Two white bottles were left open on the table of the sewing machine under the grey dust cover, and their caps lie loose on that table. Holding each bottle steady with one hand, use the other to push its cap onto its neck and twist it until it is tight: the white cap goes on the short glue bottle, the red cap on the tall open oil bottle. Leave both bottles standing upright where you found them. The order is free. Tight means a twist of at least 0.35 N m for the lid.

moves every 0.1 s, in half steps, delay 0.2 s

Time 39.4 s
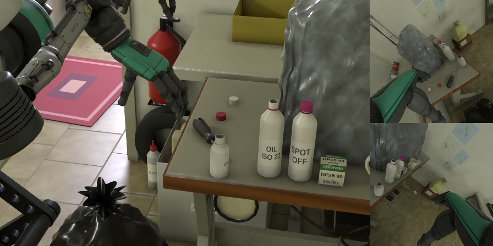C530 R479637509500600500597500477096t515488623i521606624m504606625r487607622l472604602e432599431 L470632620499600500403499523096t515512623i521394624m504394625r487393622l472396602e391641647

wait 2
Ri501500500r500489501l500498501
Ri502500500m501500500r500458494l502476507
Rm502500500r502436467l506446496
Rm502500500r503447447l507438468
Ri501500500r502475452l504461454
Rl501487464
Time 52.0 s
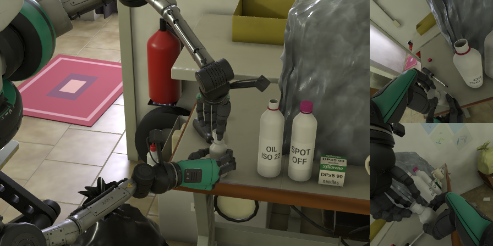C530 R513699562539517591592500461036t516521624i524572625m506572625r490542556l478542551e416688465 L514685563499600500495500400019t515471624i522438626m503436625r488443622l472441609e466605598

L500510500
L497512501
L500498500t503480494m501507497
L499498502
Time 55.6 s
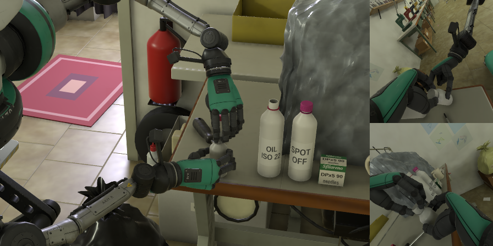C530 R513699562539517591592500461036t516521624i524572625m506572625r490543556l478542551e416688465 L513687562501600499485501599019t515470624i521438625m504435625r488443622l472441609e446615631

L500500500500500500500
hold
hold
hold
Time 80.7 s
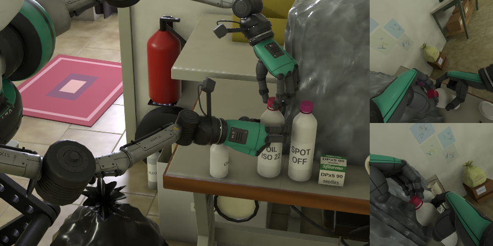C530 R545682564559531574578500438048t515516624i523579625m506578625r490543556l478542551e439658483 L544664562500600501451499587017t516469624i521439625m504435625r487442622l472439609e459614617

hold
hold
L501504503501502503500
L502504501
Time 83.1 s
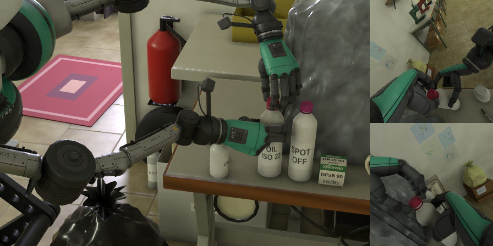C530 R544682564559531574578500438048t515516624i524579625m506578625r490543556l478542551e439658483 L543664562500600500472500596032t516477624i521431625m504430625r487431622l472429609e461614613

L501498498500466500500e482476520
Re500500500 L501498498500426500500
L499496497499410497500e462444531
L499500497498412499500
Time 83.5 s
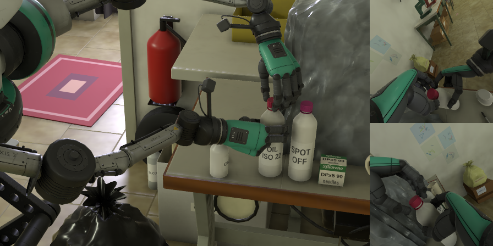C530 R545682564559531574578499438048t515516624i524579625m506578625r490543556l478542551e439657483 L544664562500600501447499585032t515477624i521430626m504430625r487429622l472427609e458609617

L504492495498416499500e478436490
L503498495498418499500e491440472
L503498495498420499500
L502498496500416500500e509458451
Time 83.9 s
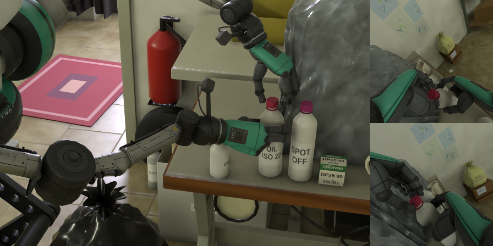C530 R544682564559531574578499438048t515516624i524579625m506578625r490543556l478542551e439658483 L544665561499600500407500537032t515477624i521430626m504430625r487429622l472427609e453597616

L503500497500408500500e522496462
L505500498500402500500e535522461
L506502501500398500500e546538453
L504502500500404500500e547542447
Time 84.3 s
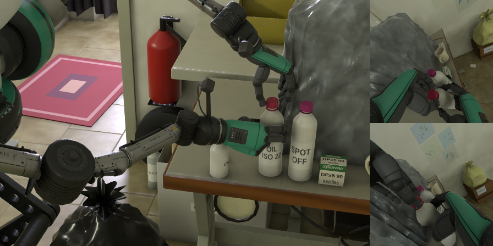C530 R544682564559531574578499438048t515516624i524578625m506578625r490543556l478542551e439658483 L545664561500600500404500472032t515477624i521430626m504430625r487429622l472427609e457594607

L501502498499414502500e542540442
L498502499499426502500e540554452
L498504499499456502500
L499506502499484502500
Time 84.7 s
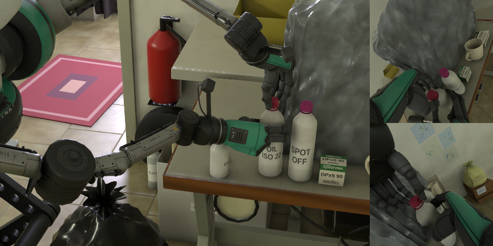C530 R544682564559531574578499438048t515516624i524578625m506578625r490543556l478542551e439658483 L546664561501600500439500420032t515477624i521430626m504430625r487429622l472427609e466603596

hold
L497500501
hold
Lt500499500i500502500r500501500l500501500
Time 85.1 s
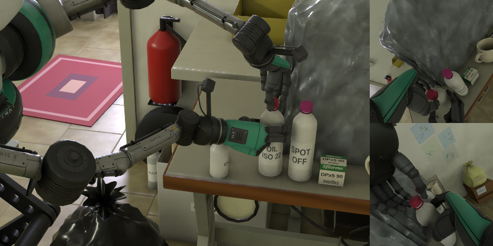C530 R544682564559531574578499438048t516515624i524578625m506578625r490543556l478542551e439658483 L546664561500600500445500416032t515477624i521430626m504430625r487429622l472427609e467605595

L497502501t500495500i500506500m500506500r500506500l500505500
L497504501i500506500m500510500
L497502501t500495500i500506500m500505500r500506500l501506500
L498502499t500496500i500505500m500499500r500506500l501505500
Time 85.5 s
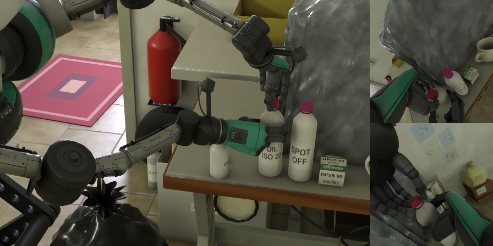C530 R544682564559531574578499438048t516516624i524578625m506578625r490543556l478542551e439658483 L545665562500600500445500416025t515474624i521434626m504434626r487434622l472431609e467605595

L498502499500526500500t500493499i500505499m500503499r500507500l500508500e491502529
L498502499500568500500t501480493i499511496m500508497
L497500501500596500500t502471488i499516493m501511496
L497500503502606501500t502469487i499516493m501511496
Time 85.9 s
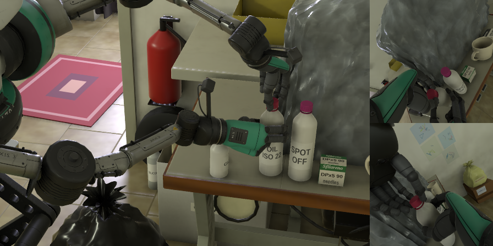C530 R545682564559531574578499438048t516515624i524578625m506578625r490543556l478542551e439658483 L545665561500600500428500431019t516471624i521438626m504435625r487441622l472439609e464605602

L499498502500606500500i499517494m501512496r500502500l500501500
L499498502500606500500t501472489e459502560
L499498502501602498500t500477491i499514495e469494539
L498498504499592497500t500478492m501512496
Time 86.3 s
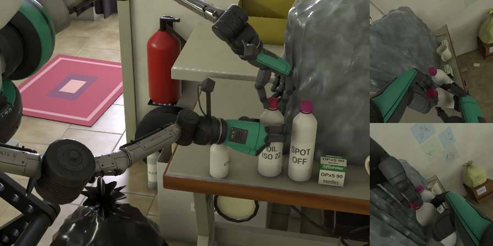C530 R545682564559531574578499438048t516515624i524578625m506578625r490543556l478542551e439658483 L544665561499600500400499502017t517468623i522438625m504435626r487443622l472441609e456606617

L500498504498586499500t499485496i499510497m501509497
L502500505500584500500t499487496i498509497
L501500503500584500500t498487496i498508497
L500500500498562499500m500508497
